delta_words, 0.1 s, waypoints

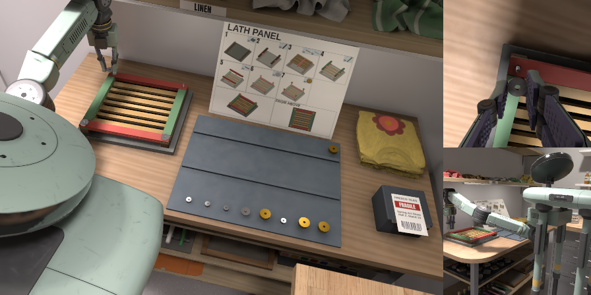R -308 784 959, 0 100 0, 100 0 5, 22. Base. Camera 1682, 6 77 63, 100 -8 0

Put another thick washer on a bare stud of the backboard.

R right 1 down 3 away 1 tipaway 0 close 9 B500500500
